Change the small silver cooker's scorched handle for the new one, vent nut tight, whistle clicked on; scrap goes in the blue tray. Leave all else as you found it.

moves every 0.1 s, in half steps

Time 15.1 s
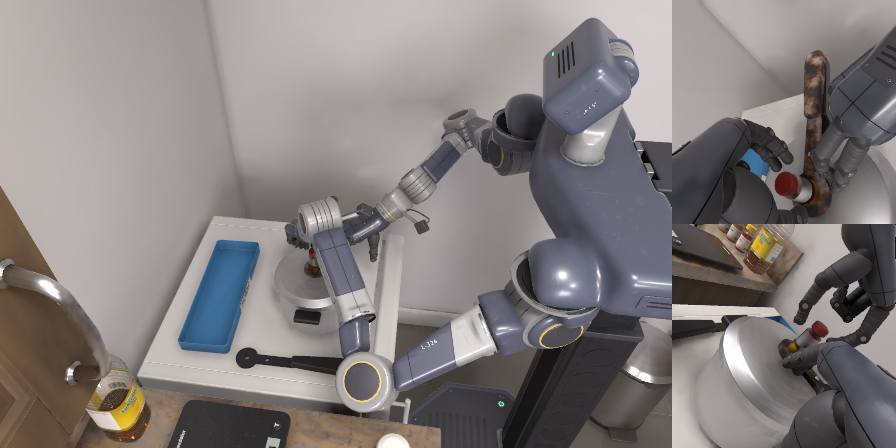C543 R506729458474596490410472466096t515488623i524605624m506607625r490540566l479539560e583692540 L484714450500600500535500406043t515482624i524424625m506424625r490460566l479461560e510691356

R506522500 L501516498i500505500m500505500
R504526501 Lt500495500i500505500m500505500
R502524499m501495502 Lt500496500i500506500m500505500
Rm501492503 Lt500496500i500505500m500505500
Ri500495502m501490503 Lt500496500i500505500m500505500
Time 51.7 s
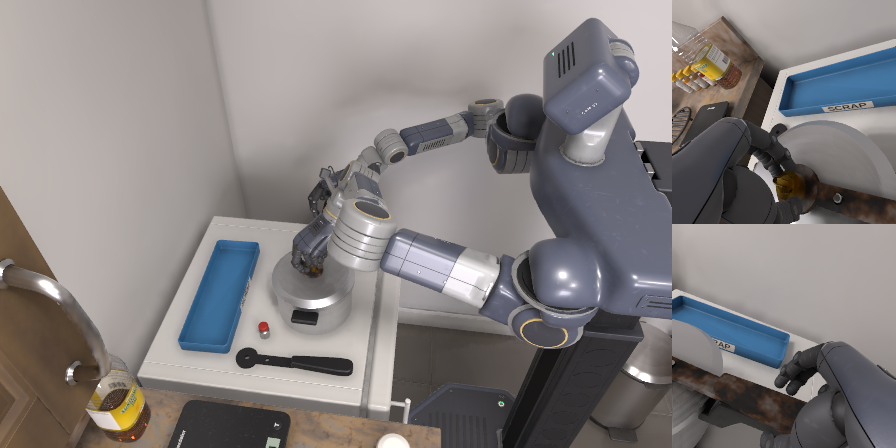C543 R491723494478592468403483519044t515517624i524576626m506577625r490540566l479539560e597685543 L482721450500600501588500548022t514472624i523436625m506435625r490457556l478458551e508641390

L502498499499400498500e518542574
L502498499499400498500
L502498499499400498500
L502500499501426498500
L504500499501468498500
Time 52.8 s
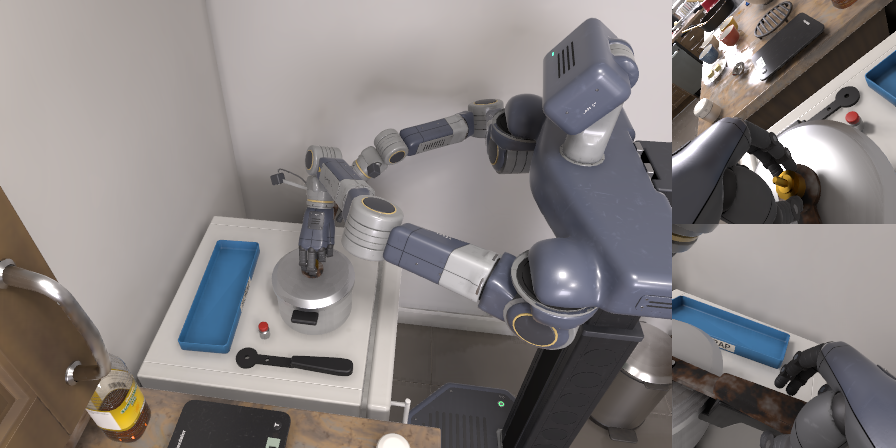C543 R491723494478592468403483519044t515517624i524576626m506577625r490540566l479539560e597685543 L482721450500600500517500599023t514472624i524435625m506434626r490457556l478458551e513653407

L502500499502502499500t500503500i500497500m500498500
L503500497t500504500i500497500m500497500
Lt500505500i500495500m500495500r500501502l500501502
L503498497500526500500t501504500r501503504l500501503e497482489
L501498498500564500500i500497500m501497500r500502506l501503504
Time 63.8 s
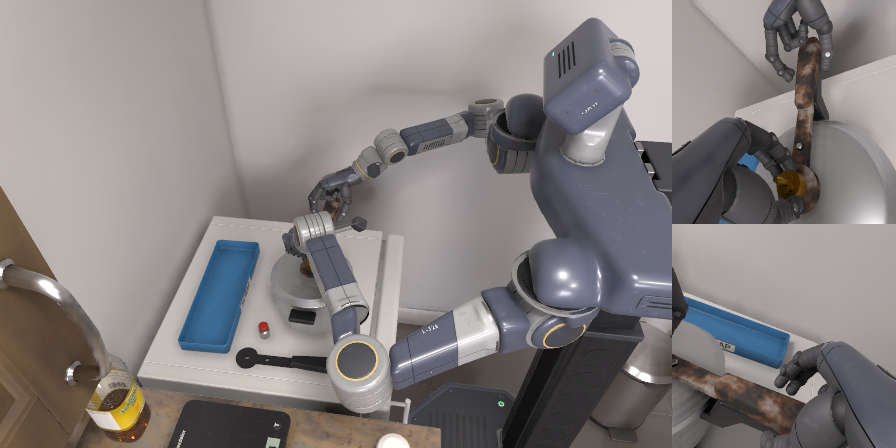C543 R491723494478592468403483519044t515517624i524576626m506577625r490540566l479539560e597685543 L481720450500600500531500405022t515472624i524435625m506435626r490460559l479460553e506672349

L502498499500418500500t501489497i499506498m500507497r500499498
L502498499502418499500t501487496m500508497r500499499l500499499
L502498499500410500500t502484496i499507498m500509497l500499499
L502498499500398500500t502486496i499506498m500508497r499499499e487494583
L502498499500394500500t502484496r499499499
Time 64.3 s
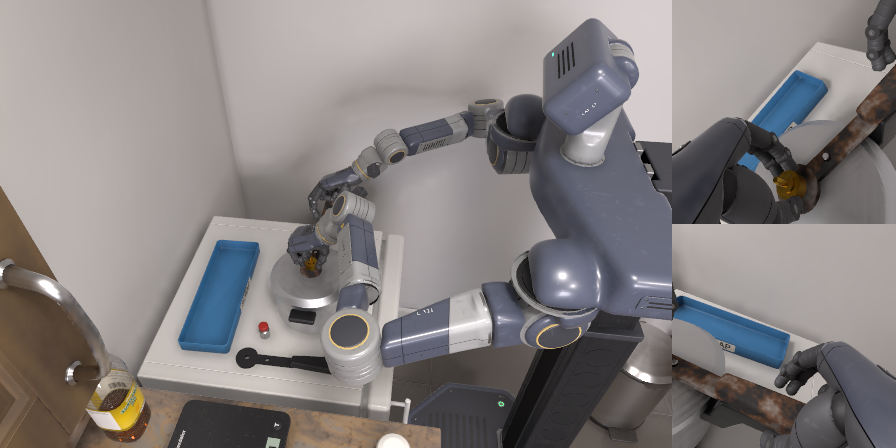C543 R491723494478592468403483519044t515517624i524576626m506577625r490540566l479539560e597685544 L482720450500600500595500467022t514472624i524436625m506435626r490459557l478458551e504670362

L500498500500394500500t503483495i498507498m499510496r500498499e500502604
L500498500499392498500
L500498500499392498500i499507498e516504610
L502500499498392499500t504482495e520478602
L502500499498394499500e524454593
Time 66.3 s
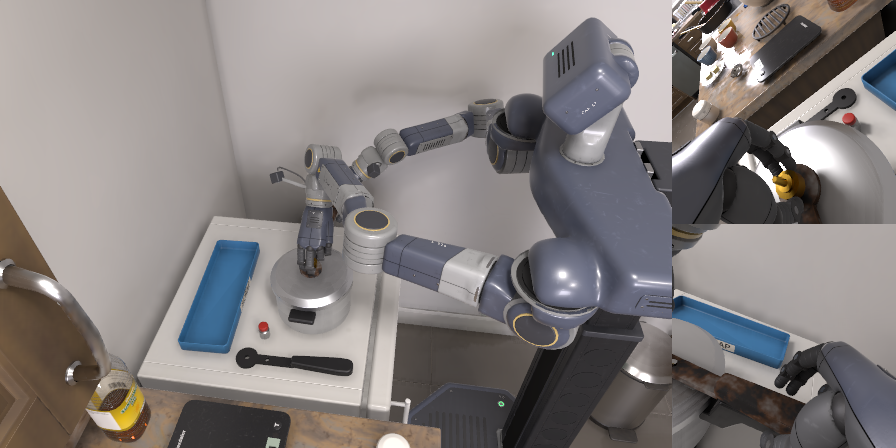C543 R491723494478592468403483519044t515517624i524576626m506577625r490540566l479539560e597685543 L481720451500600500517500598026t514473624i524433625m506432626r490457556l478458551e512660406

L501500498500544500500t500505500i500495500m500495500r500502504l500501503
L501498498502582499500e473472445
L503498495502600499500t501503500m501498499r500502507l501502506
L505498494500604500500i500499500l500501503e475466422
L505500496500606500500r500500503l500500503
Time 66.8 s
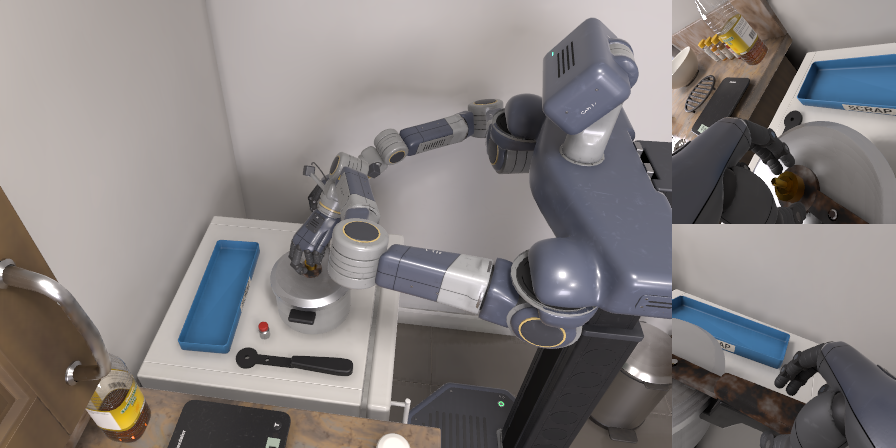C543 R491723494478592468403483519044t515517624i524576626m506577625r490540566l479539560e597685544 L481720451500600500579499561036t515479624i524428625m506427625r490459563l478460556e506653391

L503500497500606500500r500500502l500500502e483472409
L503498497500604500500r500500502
L503498497502604499500l500500502e494488404
L504500499502606499500r500500501
L503498497502602501500l501500501e506500408
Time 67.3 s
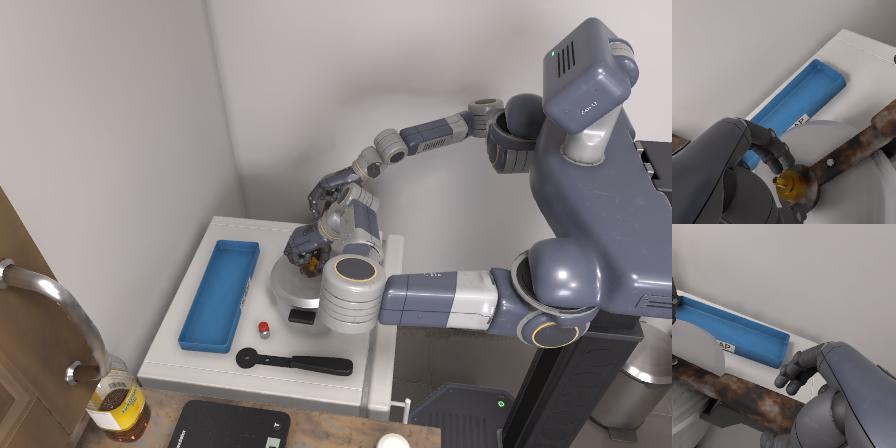C543 R491723494477592468403483519044t515517624i524576626m506577625r490540566l479539560e597685543 L481720451501600499594499465037t515479624i524428625m507427625r490459565l478460559e504649364

L501498498502588499500e510490434
L499498498502574499500
L500498500502566499500
L499498498502564499500
L499498498502564501500e500548479
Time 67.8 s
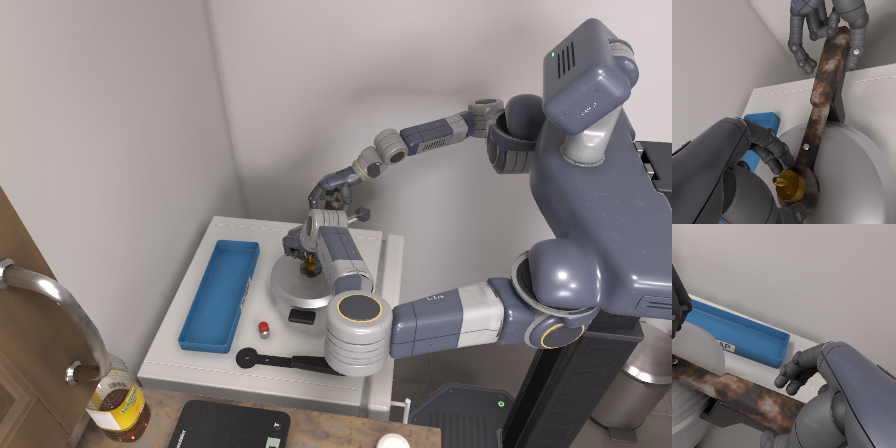C543 R491723494478592468403483519044t515517624i524576626m506577625r490540566l479539560e597685544 L482720451501600500552499414037t515479624i524428625m507427625r490459566l479460559e505652351

L499498498501564502500e498568492
L499498498501570502500e498600509
L502500499500578500500e502614533
L501502498500586500500e499580559
L501502498499594502500
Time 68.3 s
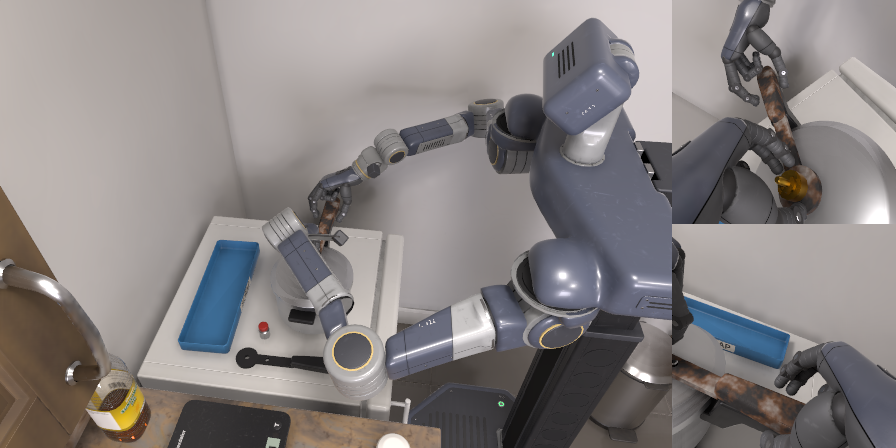C543 R491723494478592468403483519044t515517624i524576626m506577625r490540566l479539560e597685543 L481720451501600500486501401037t515479624i524428625m507427625r490459566l479460559e505675356

L502500499501592502500t500496500i500504500m500504500
L504498499501560502500t500495500i500505500
L503498497501524502500i500505500m500504500
Lt500496500i500505500m500504500
Lt500496500i500505500m500504500
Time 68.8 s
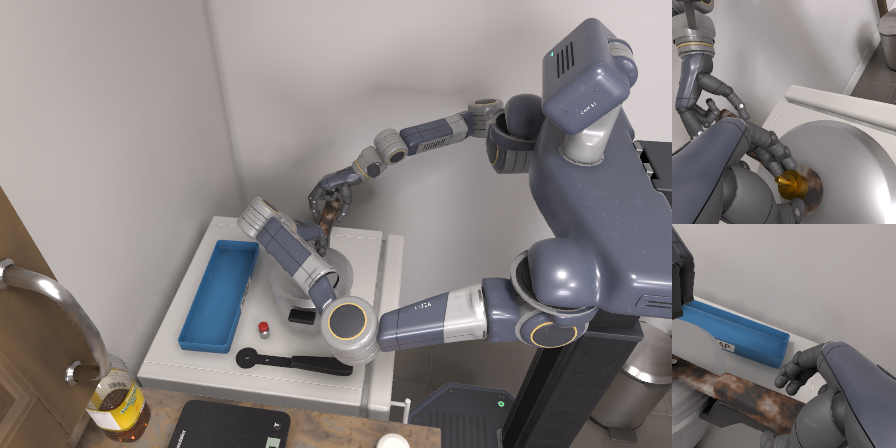C543 R491723494478592468403483519044t515517624i524576626m506577625r490540566l479539560e597685544 L481720451500600501437501423027t515475624i524433625m507432625r490459566l479460559e504675369

Lt500496500i500501500m500504500
Lt500501500m500505500
Lt500499500i499503499m499500500
L501500496500492500500t501492498i499506499m500502499r500500499l500500499
L501500496500454500500t501486496i499508498m500503498r500500497l500500497
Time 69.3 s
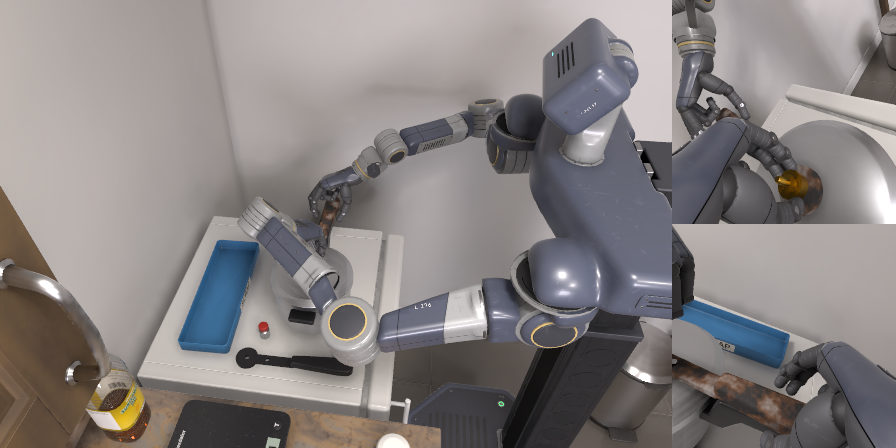C543 R491723494478592468403483519044t515517624i524576626m506577625r490540566l479539560e597685544 L481720451500600501439501421023t515473624i524434626m506436625r490459565l479460559e504675368

L501500496498416501500t501487497m500505498e507506420
L503498495500408500500i498508498r500500497l501500497
L503498497502412499500t503488497i498509498m500505498r500500497
L504498499502416499500t504486496i498510497m500506497l500500498e505472455
L504498499500420500500t504484496i498511497m500507498r500500497l500500498
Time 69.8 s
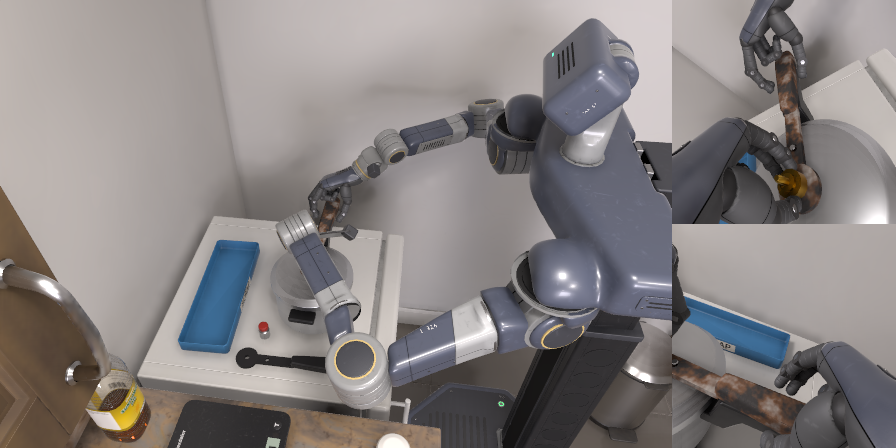C543 R491723494478592468403483519044t515517624i524576626m506577625r490540566l479539560e597685544 L481720450500600500515500401020t513471624i524435626m506437624r491460561l479460555e506673350

L504498499500424500500t504484495l500500498e498478494
L504498501500424500500r499499497l500499498
L504498501500422500500t505484495l500499498
L504498501500418500500e489486545
L504498501499408498500r500499499l500499499
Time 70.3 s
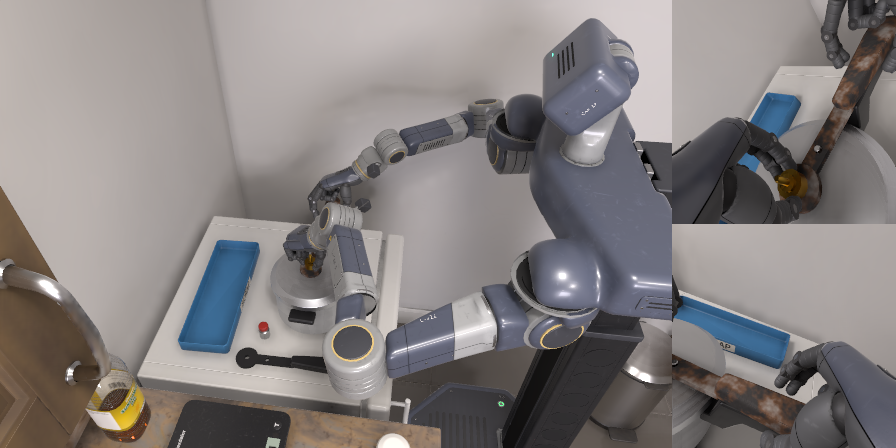C543 R491723494478592468403483519044t515517624i524576626m506577625r490540566l479539560e597685543 L481720450500600500573500431020t514471624i524435626m506437625r490459557l479459552e504667354

L503498503499398498500e488498587
L503498503500394500500
L503498503498392501500t505483495i499509497r500499499e502504610
L501498504498392501500
L501498504498392501500e519508611
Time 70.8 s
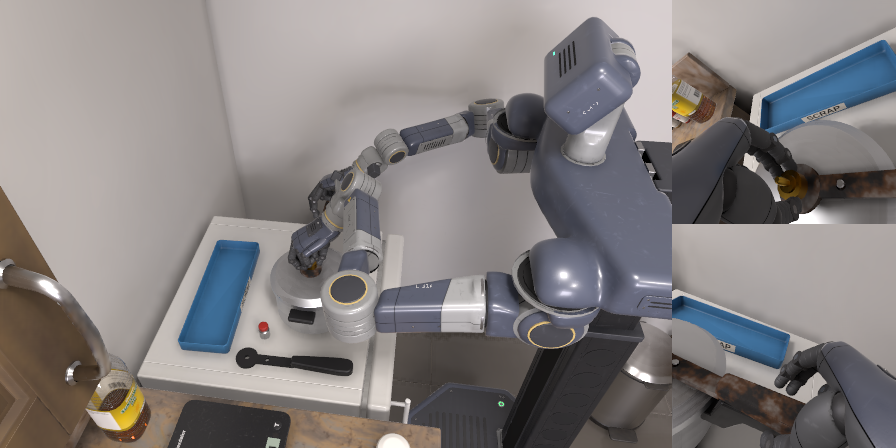C543 R491723494478592468403483519044t515517624i524576626m506577625r490540566l479539560e597685543 L481720450500600501595500531020t513472624i524436625m506438625r490458556l478458551e504668380

L503498503499392498500e522484602
L502498501499394496500e526460594
L502498499499394498500e531460591
L502498499498400499500e537464583
Re498498501 L500492500499438498500e529470554
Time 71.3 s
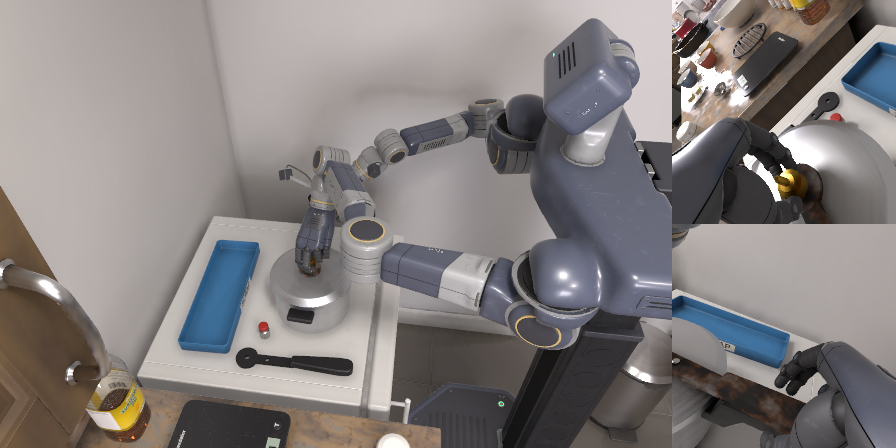C543 R491723494478592468403483519044t515517624i524576626m506577625r490540566l479539560e597685544 L481720451500600500526500597020t514472624i524436625m506438625r490458556l478458551e511661404

L500488500502478499500e511480524
L501490498
hold
hold
hold
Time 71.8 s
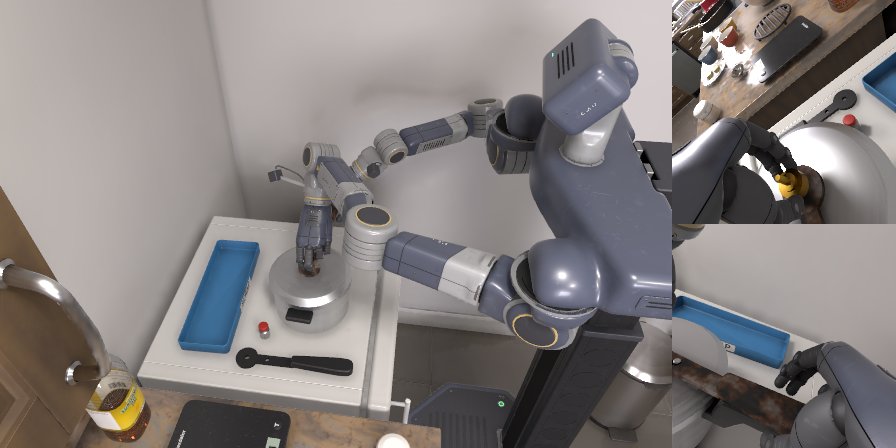C543 R491723494478592468403483519044t515517624i524576626m506577625r490540566l479539560e597685544 L481719451500600501517499599020t516472624i524435625m506438625r490458556l478458551e513658406

hold
hold
L505498496
hold
hold
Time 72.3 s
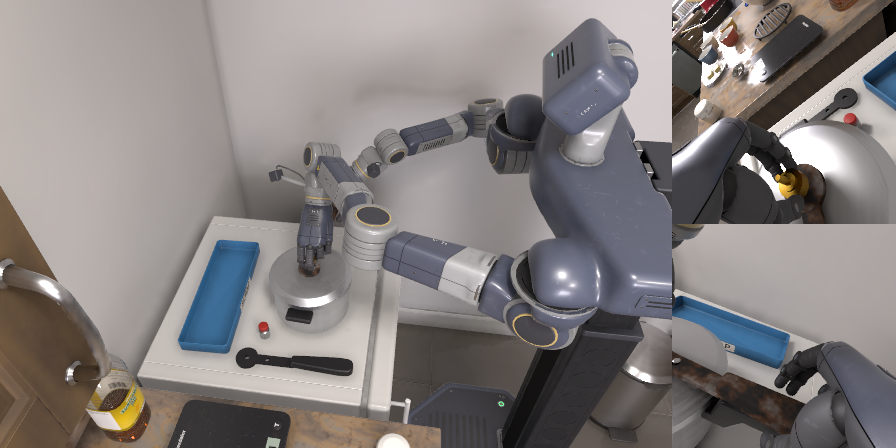C543 R491723494478592468403483519044t515517624i524576626m506577625r490540566l479539560e597685544 L481719451500600501517499599020t516472624i524435625m506438625r490458556l478458551e512658406

hold
L502480493498506501500
L500466487498514501500e495470489
L498470478498524501500e491452476
L497480470496534501500e490446466
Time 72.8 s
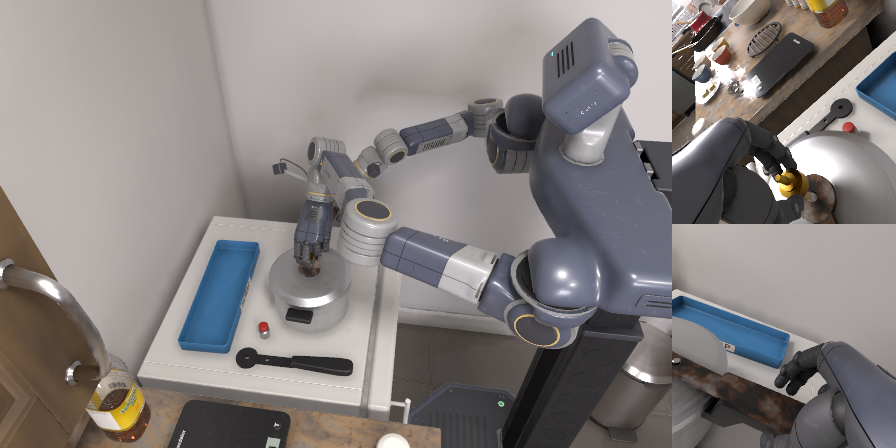C543 R491723494478592468403483519044t515517624i524576626m506577625r490540566l479539560e597685544 L481713448500600499530501595020t516472624i524435625m506438625r490458556l478458551e511652403

L495486462494536502500e490450461
L493490456494536502500e489458451
L493492454497536503500
L491492450497536503500
L491490448497536503500
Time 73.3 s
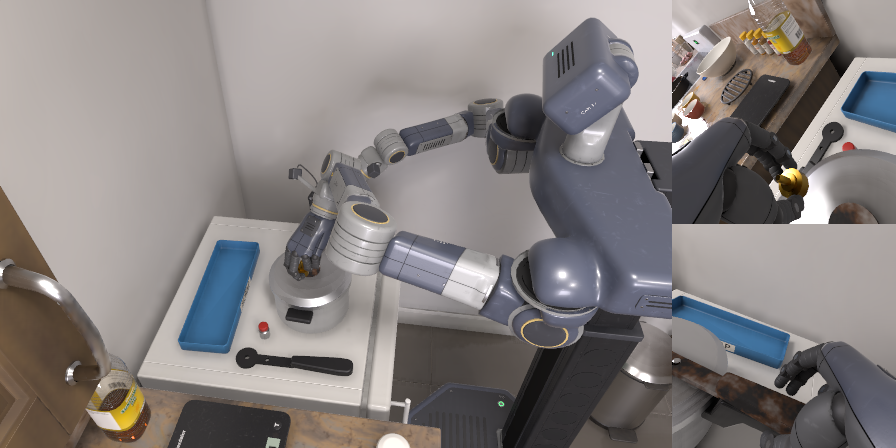C543 R491723494478592468403483519044t515517624i524576626m506577625r490540566l479539560e597685544 L478711436496600495562506578020t516472624i524435625m506438625r490458556l478458551e508640388

L490492447497536503500
L490492447497536503500
L490492445497536503500
L489494443497534505500
L491494442497534505500e506490415
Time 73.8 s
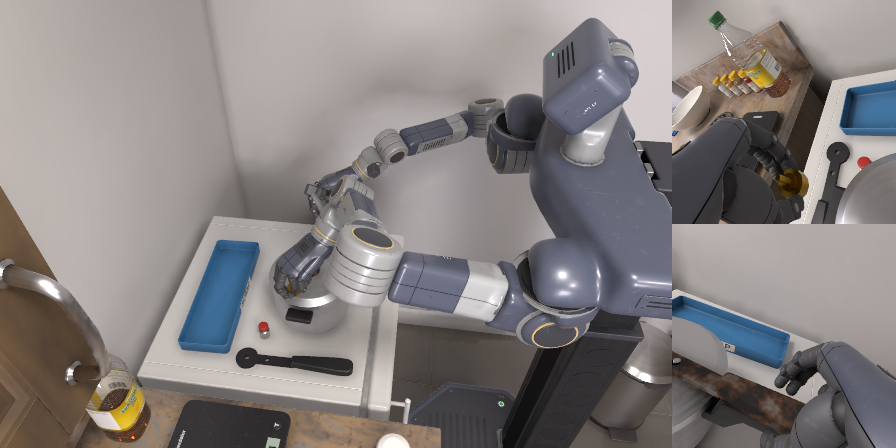C543 R491723494478592468403483519044t515517624i524576626m506577625r490540566l479539560e597685544 L474710421491599494584511553020t516472624i524435625m506438625r490458556l478458551e507633368

L491494442497536505500e508502408
L489496441499536504500e514508402
L489496441499536504500t501483495e522510399
L490496440499536504500e528522398
L490496440499536504500e536534391
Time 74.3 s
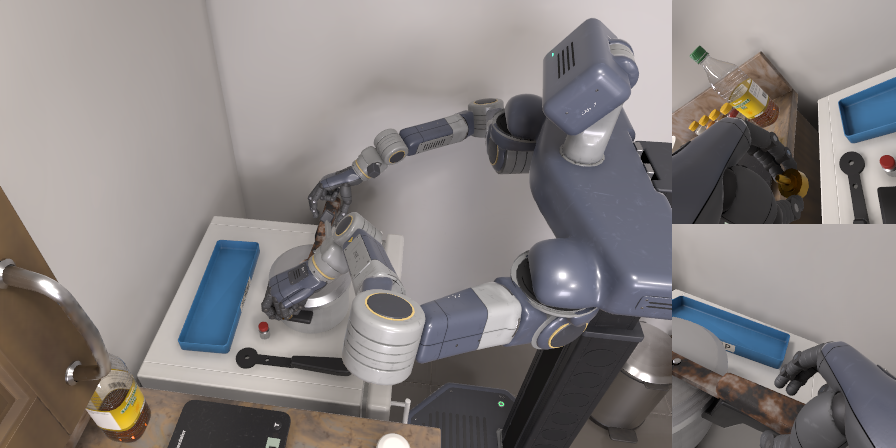C543 R491723494478592468403483519044t515517624i524576626m506577625r490540566l479539560e597685544 L471709405485599497597515520020t515471624i524435625m506438625r490458556l478458551e513636340

L490496440500536506500e545550393
L490494440500536506500e556556395
R501498496 L490496440500536506500e567554403
R499498484500506500500 L489496441502536506500e577536414
R498500471500510500500 L489498443501536504500e579506430
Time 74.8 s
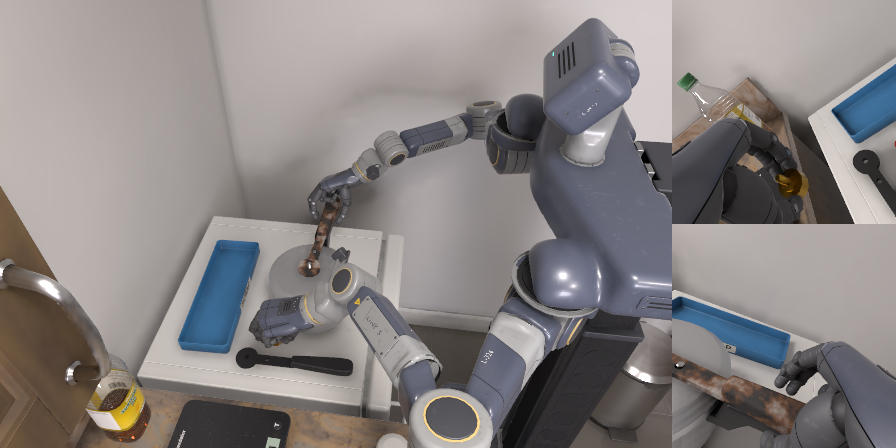C543 R491723491477592468404483522044t515517624i524576626m506577625r490540566l479539560e596686543 L467708389480598504597520485020t515471624i524435625m506438625r490458556l478458551e530648312

R497498470501512502500 L489498443501536504500
R496498472501512502500t500504500i500495500m500496500 L490496445501536504500
R497498484t500505500i500494500m500495500 L491496448501534504500
R501498496500502500500i500494500m500495500 L492496452502534506500e550484479
R502500501t500504500i500494500m500495500 L493498456504532505500e539496484
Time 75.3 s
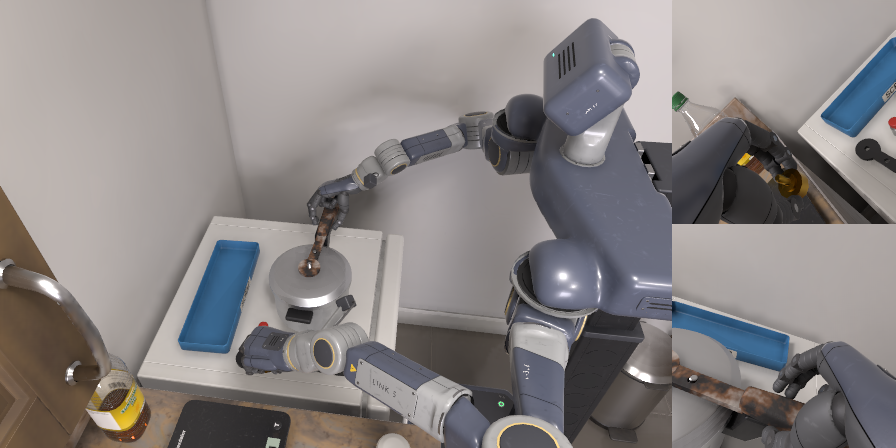C543 R489723487474592470406483528035t515521624i524570626m506572625r490540566l479539560e592692541 L464708376479597511587524458020t515471624i524435625m506438625r490458556l478458551e548644302

Rt500504500i500494500m500495500 L492496461502528506500e530524483
Rt500504500i500494500m500495500 L492496465501526504500e525574478
Rt500504500i500499500m500495500 L493498464503530503500
Rt500499500m500495500 L495498462503536503500
Rt500506499i499495499m500498499 L497498468503536503500
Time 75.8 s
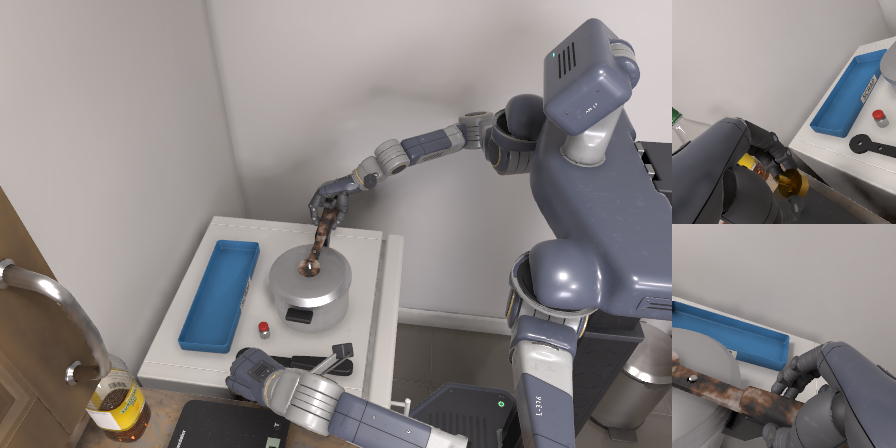C543 R489723487474592470406483528027t515524625i524566626m506566626r490540566l479539560e592692540 L461707364480596521569529434020t515471624i524435625m506438625r490458556l478458551e556663297

Rt501512497i499491498m500495498r500500497l500500498 L497498476503532503500
Rt502518495i499489497m500493496l501500497 L497498484501524504500
Rr500500497 L500498492501518504500
Ri498489497m499492497r500500497l501501497
Rt501517496i498489497
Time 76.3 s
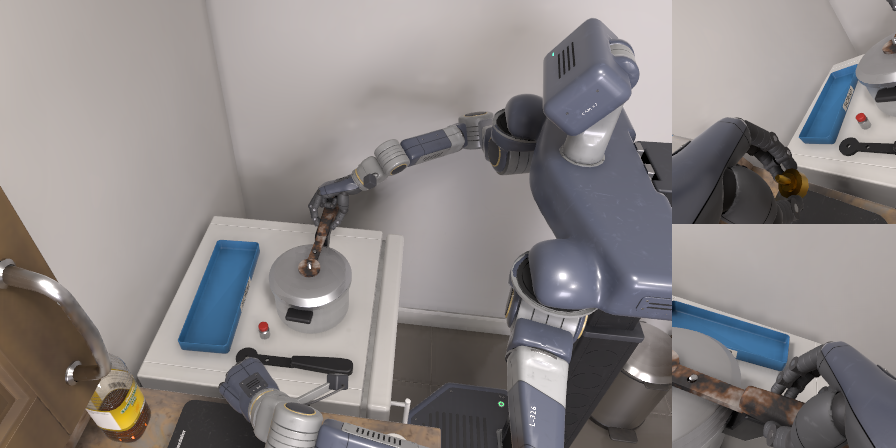C543 R489723487474592470406483528024t515526624i524565626m507566625r490540562l479539556e592692540 L460707362482595526556532424020t515471624i524435625m506438625r490458556l478458551e554673299

Rr500500497l500500498
Rr500500497l500500498
hold
Rr500501498l500501498
R504500501
L501498502
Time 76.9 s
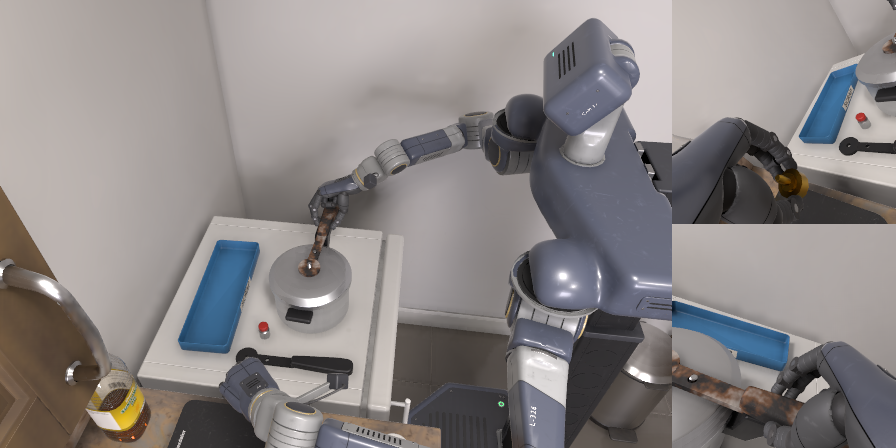C543 R490723487474592470406483528024t515526624i524565626m506566625r490541558l479540552e592692541 L460707362482595526556531424020t515471624i524435625m506438625r490458556l478458551e554673299

Rr499501499l500501499
L502498501
hold
Rr500501499l500501499
Rt502524492i498485495m500488495
Rt503527491i498483495m500487495
R502490501498500501500t503527490i498483494
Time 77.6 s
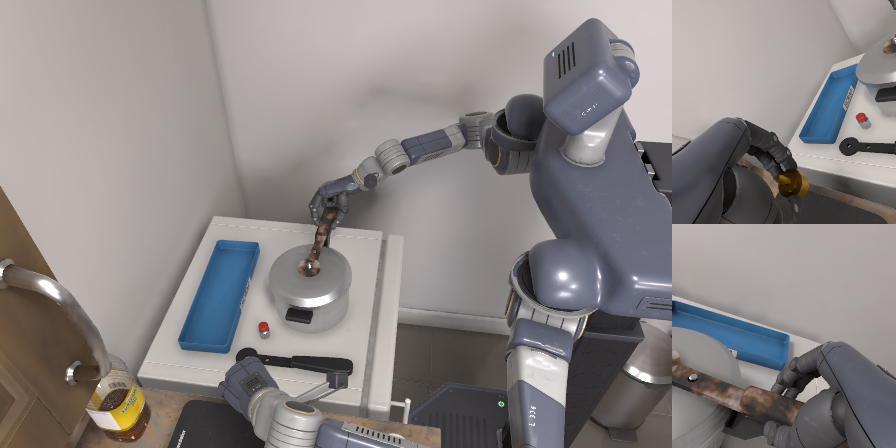C543 R490723487474592470406483529023t515527624i524564626m507566625r490543556l478542551e592692540 L460707362482595526556531424020t515471624i524435625m506438625r490458556l478458551e554673299

R502474501496500501500m499487495
R502460501494500502500t503528490
R504456501492500502500
R502466501
R502484501
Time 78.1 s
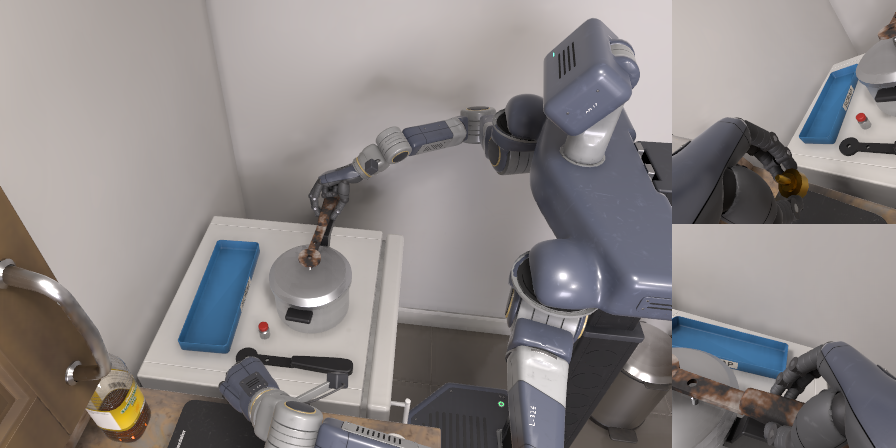C543 R490715487473590466406483529023t514526624i524563625m506565625r490543556l478542551e592689542 L460707362482595526556531424020t515471624i524435625m506438625r490458556l478458551e554673299

hold
hold
R477496494500498500500e470490503
R450496486502496499500e440486501 Le495492497
R427506480502494501500e418490491
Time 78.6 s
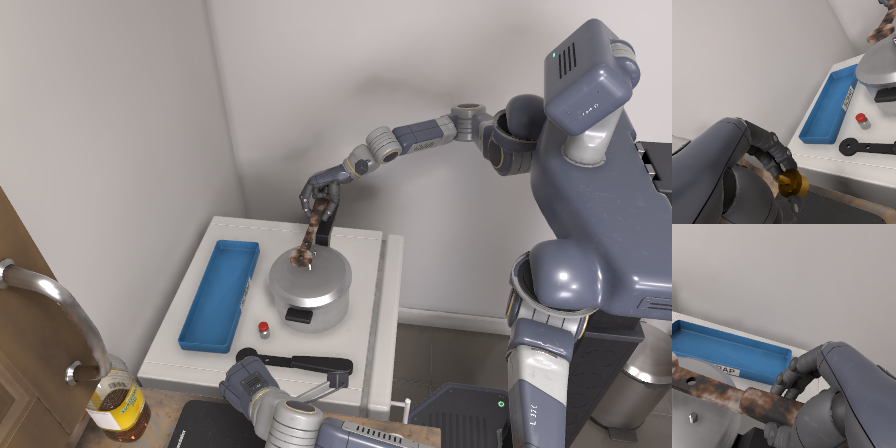C543 R482714485474590466405483527023t514526624i524563625m506565625r490543556l478542551e585687542 L460707362482595526556531423020t515471624i524435625m506438625r490458556l478458551e554672299

R411516476502496501500e409496481
R407524474502496499500e406500472
R408528473502496501500e412500466
R411530475502496501500e418500462
R411534475502496501500e420500457
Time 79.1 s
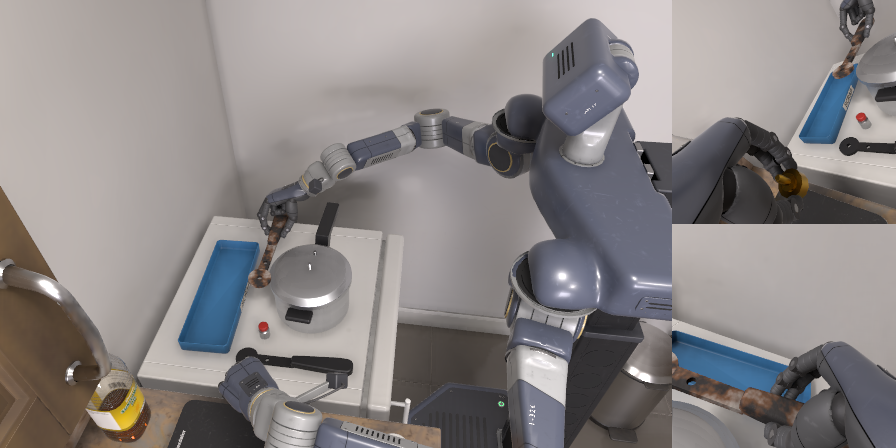C543 R456723478477591467404484522023t514526624i524563625m506565625r490543556l478542551e561686535 L460707362482595526556531424020t515471624i524435625m506438625r490458556l478458551e554672299

R411536476502498501500e422500450
R411540476502498501500e425498445
R414544478502496501500
R418548479504496501500
R428550482
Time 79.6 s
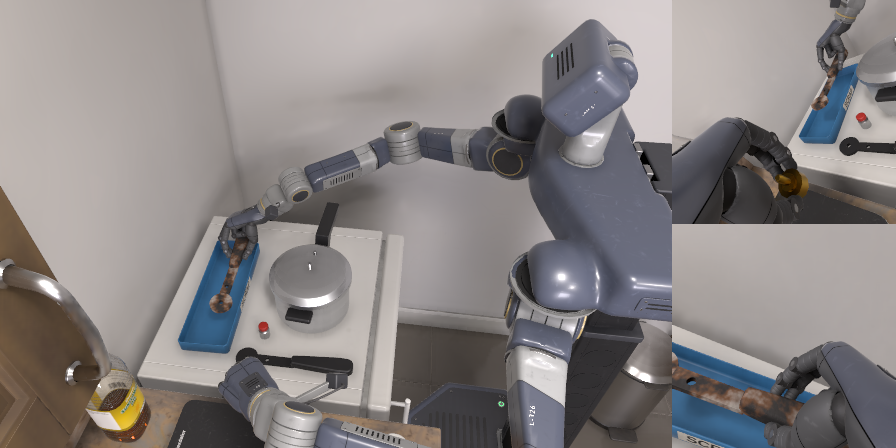C543 R431735471478592468403484518023t514526624i524563625m506565625r490543556l478542551e541686519 L460707362482595526556531424020t515471624i524435625m506438625r490458556l478458551e554672299

R441552484502498501500
R462544491502498501500
R480534498501498502500
R494518502
R503504503501500502500t505529489i497485495
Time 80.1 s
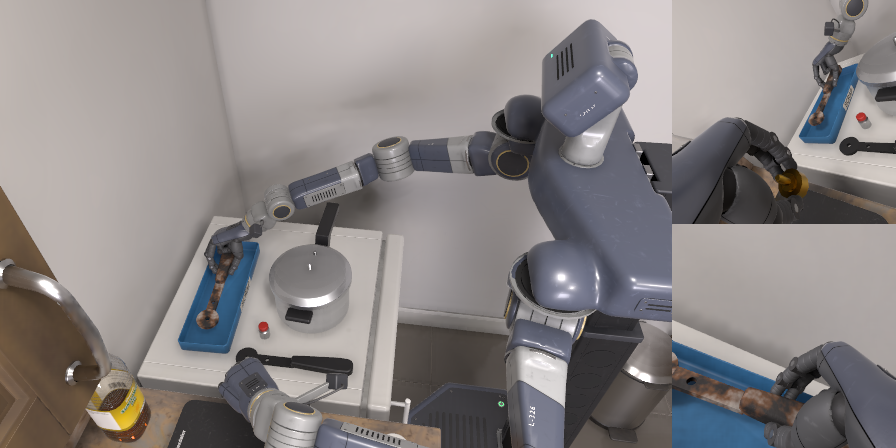C543 R423745469479593469403483516023t514526624i524563625m506565625r490543556l478542551e533689506 L460707362482595526556531424020t515471624i524435625m506438625r490458556l478458551e554672299

hold
hold
hold
hold
R502496501
R502494501
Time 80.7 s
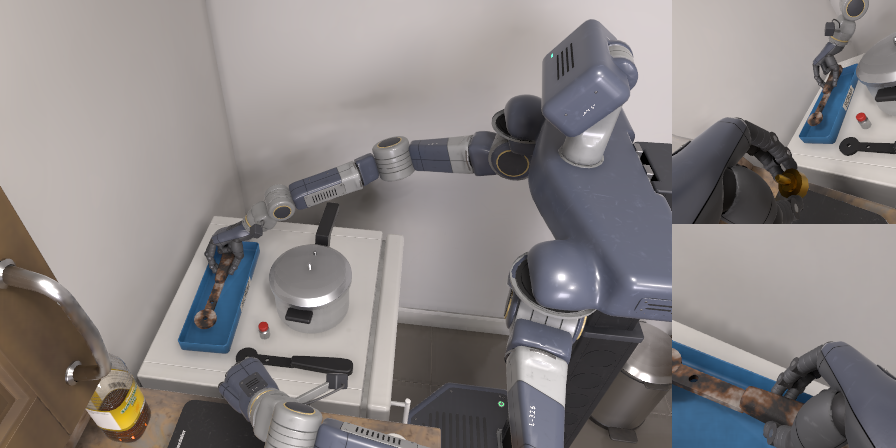C543 R423745469478593469403483516023t515526624i523564626m506565625r490543556l478542551e534689506 L460707362482595526556531424020t515471624i524435625m506438625r490458556l478458551e554672299

hold
hold
hold
R504516501500498500500
R504534501e497512482
R506540500500496500500e496516478
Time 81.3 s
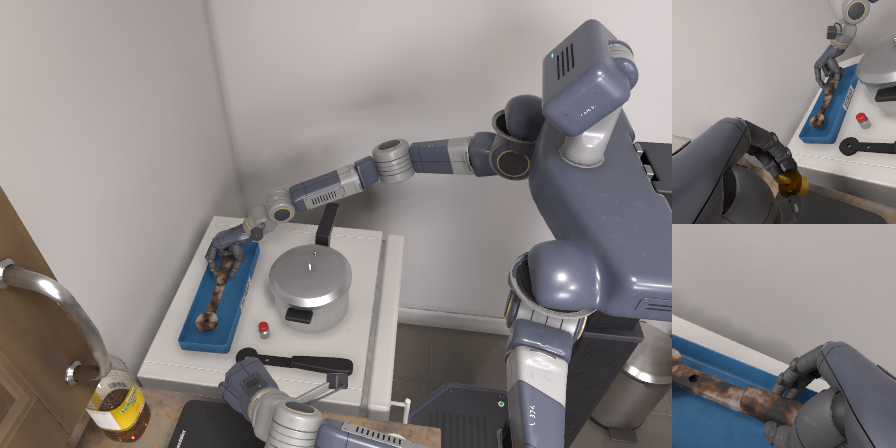C543 R423748469479593469403483516023t515526624i523564626m506565625r490543556l478542551e533690505 L460707362482595526556531424020t515471624i524435625m506438625r490458556l478458551e554672299

R504536501498496501500e498518478
R504530501t503528490e498514480
R505518503t502522493i499488496m500491496
R504508501t501508498i500496499m500497499
Rt500499500i500501500m500501500
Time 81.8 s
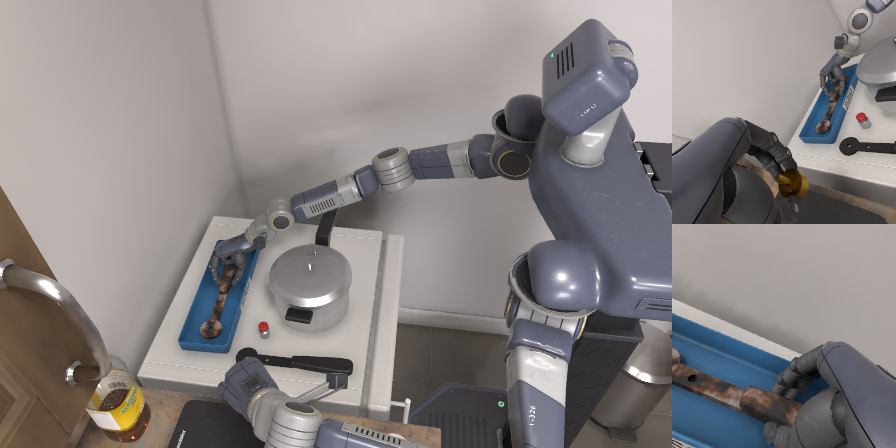C543 R423756469479592468402483514024t515526624i524564626m506565625r490543556l478542551e533693501 L460707362482595526556531424020t515471624i524435625m506438625r490458556l478458551e554672299

Rt500498500i499502500m500502500
Rt500497500i499503500m500503500
Rt500496500i500503500m500503500
Rt500489500i500512499m500510500r500500503l501498503
Rt500488500i500510499m500508500r500499504l500499503
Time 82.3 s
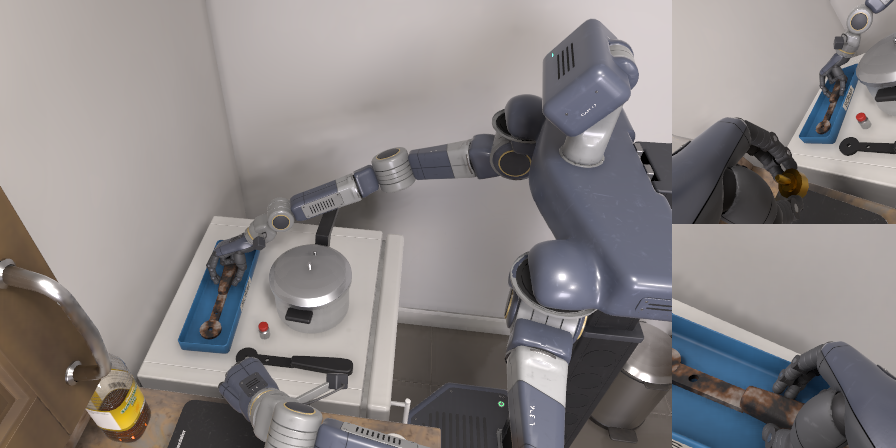C543 R423756469479592468402483514031t516523624i523569626m506570625r490543556l478542551e533693501 L460707362482595526556531424020t515471624i524435625m506438625r490458556l478458551e554672299

Rt499489500i500506500r500498507l501498506
Rt499492500r500499504l500499504
Rr500501503l500500503
Rt498495501r500500502l500500502
Rr500500502
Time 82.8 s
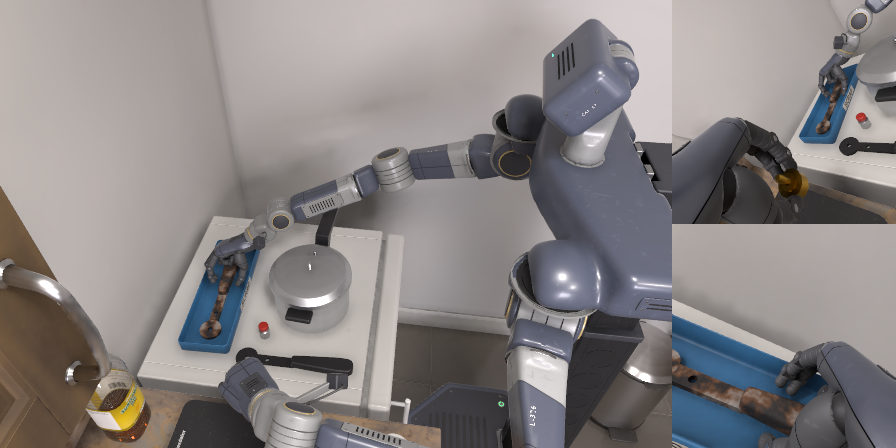C543 R423756469479592468402483514048t516514624i523577626m506577625r490541564l478540558e533693501 L460707362482595526556531424020t515471624i524435625m506438625r490458556l478458551e554672299

hold
Rt498497501r500499501l501500501
Rt498497500r500499501
Rt497497500
Rt497498500
hold
R506500500
R504484501t497498500
R506464500t498498500
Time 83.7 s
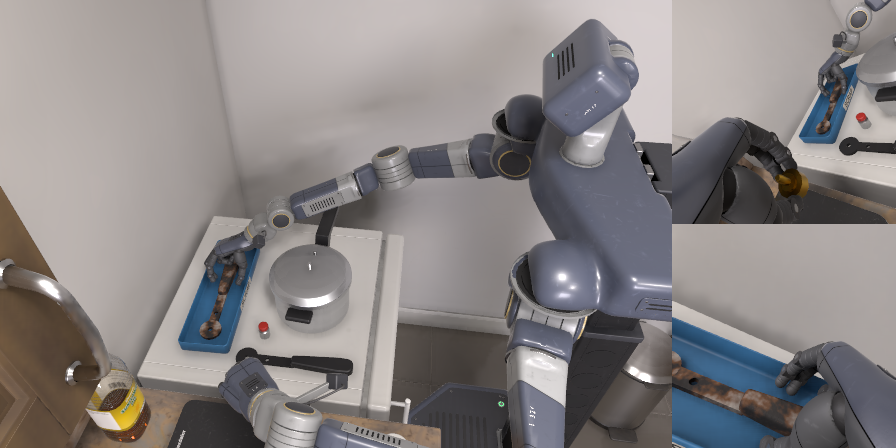C543 R423754469479592468402483514049t513513625i523577626m506577625r490540566l479540559e533693502 L460707362482595526556531424020t515471624i524435625m506438625r490458556l478458551e554672299

R513450494499510498500t501502500e505484524
R521446485499522496500t502503500e504486522
R531444472499528496500
R540446461499534496500
R546444453499538496500
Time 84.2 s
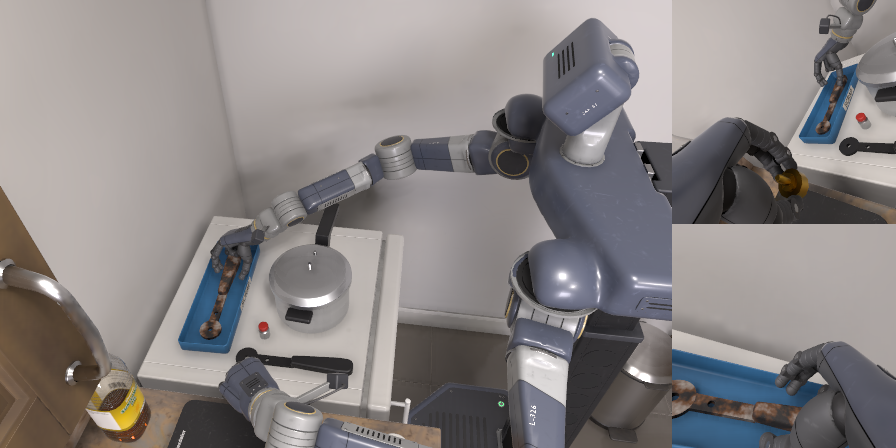C543 R431739462475593473408486537047t515516625i523577626m506577625r490540566l479540559e535689508 L460707362482595526556531424020t515471624i524435625m506438625r490458556l478458551e554672299

R550444450498538494500
R554446444498536494500e478484475
R557448441498536494500e473482466
R559452440496536495500e472484456
R559454439496536493500e471484446
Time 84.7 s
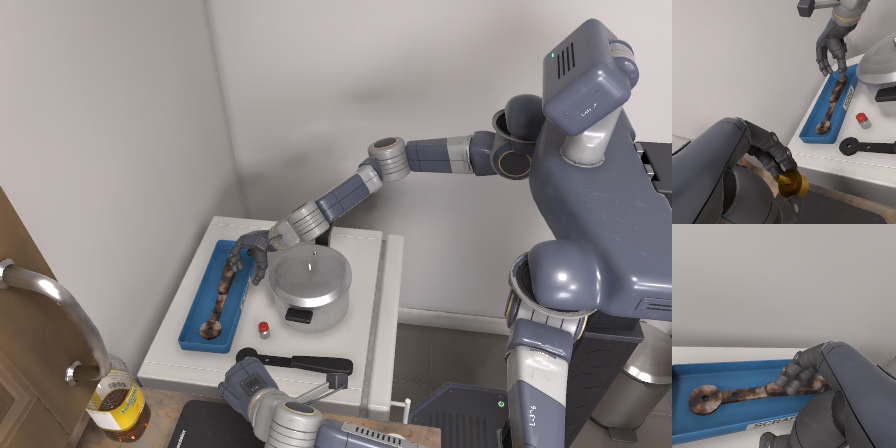C543 R445725446471593480426491567047t515516625i523577626m506577625r490540566l479540559e530686502 L460707362482595526556531424020t515471624i524435625m506438625r490458556l478458551e554672299

R561460438496536493500e471486438
R563464437496536495500e469478432
R563468437496536495500e472476427
R563474437496536493500e478482421
R563482437494536493500e485492417
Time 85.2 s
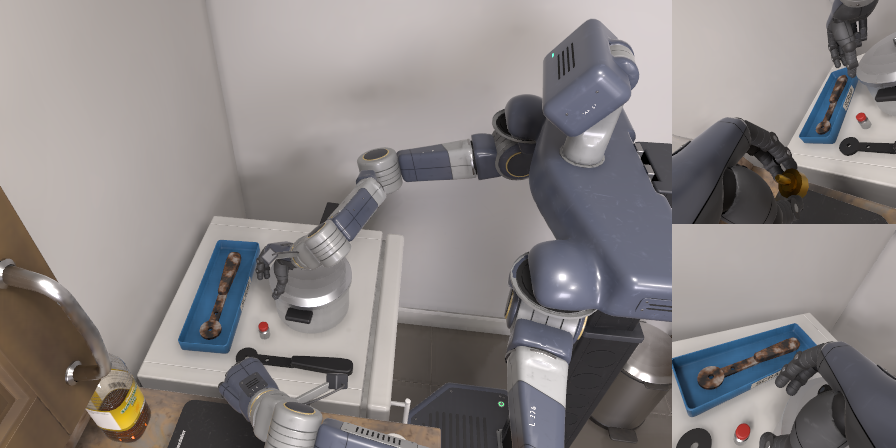C543 R461716429469594487454497589047t515516625i523577626m506577625r490540566l479540559e523681484 L460707362482595526556531424020t515471624i524435625m506438625r490458556l478458551e554672299

R561490438494536495500e491496415
R559500440495536497500e496496418
R558508443495536497500e494470425
R555524446495536497500e495454435
R552540451493536498500e501470435
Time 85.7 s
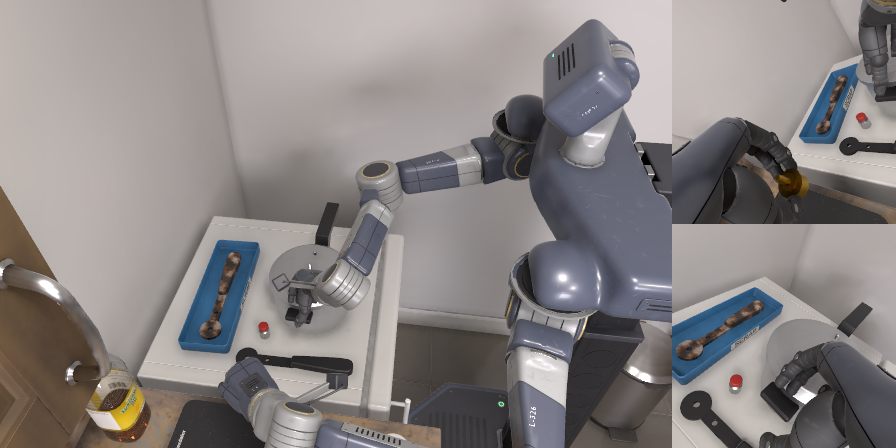C543 R477719413467594494487502599046t515516625i523577626m506577625r490540566l479540559e521676463 L460707362482595526556531424020t515471624i524435625m506438625r490458556l478458551e554672299

R546564457493534498500e513506438
R537582464495530497500e522534441
R528590475496524499500e525544453
R519586486496518501500e523540466
R511568495498512501500
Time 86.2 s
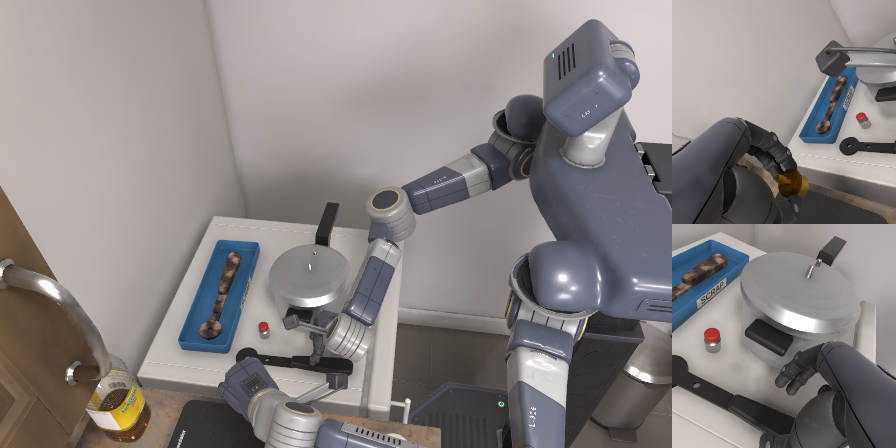C543 R484742405467594498511506599046t515516625i523577626m506577625r490540566l479540559e527683449 L460707362482595526556531424020t515471624i524435625m506438625r490458556l478458551e554672299

R506546498498508501500
R504522501
hold
R502498501
hold
R502500501t500503500i501498500m500498500
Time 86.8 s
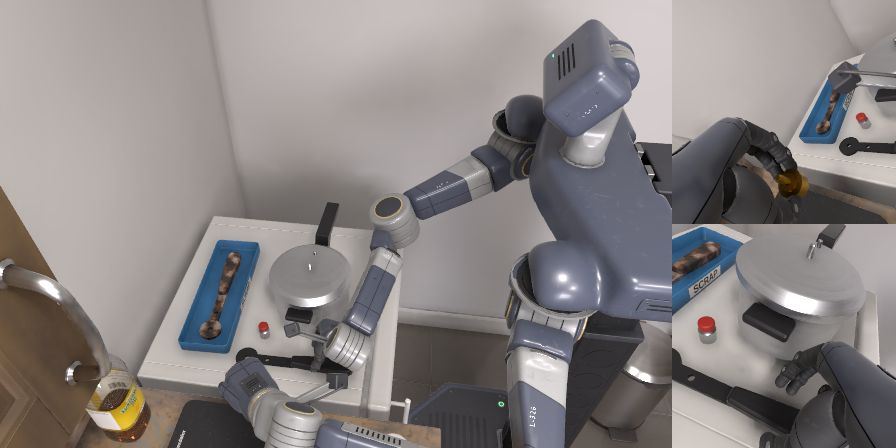C543 R484746405466594498514507599046t515516625i523577626m506577625r490540566l479540559e528686447 L460707362482595526556531424020t515471624i524435625m506438625r490458556l478458551e554672299

R500514508499500498500t501507499i500496499m500497499
R496528514t500502500i500498500m500499500
R492534515
R490534509
R493530504t500499500
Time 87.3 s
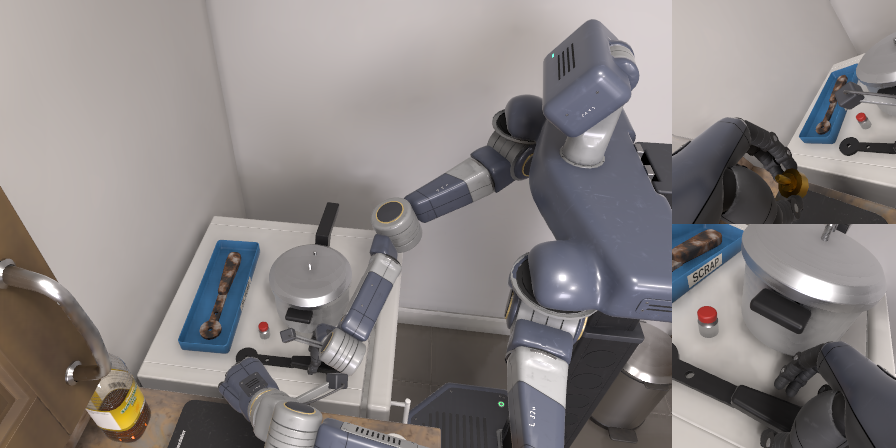C543 R482755407468595498514507599042t515519625i523575626m506575625r490540566l479540559e530689447 L460707362482595526556531424020t515471624i524435625m506438625r490458556l478458551e554672299

R493524504
R497514503
hold
hold
Rt500504500i500495500m500497501
Rt500505500i500494500m500496501
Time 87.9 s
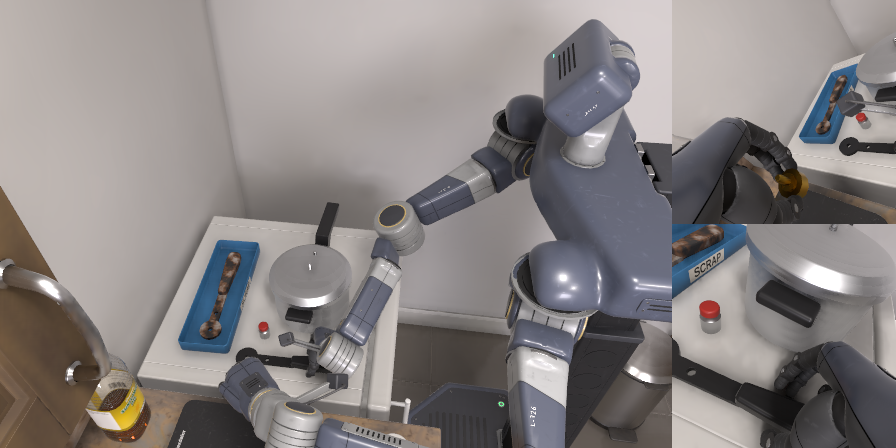C543 R481757408467595499514506599040t515519625i523574626m506575625r490540566l479540559e531690445 L460707362482595526556531424020t515471624i524435625m506438625r490458556l478458551e554672299

R502502501t500506500i500494500m500496501
Rt500505500i500494500m500495500
Rt500505500i500494500m500495500
Rt500505500i500493500m500495500
Rt500500499i500498499m500495500
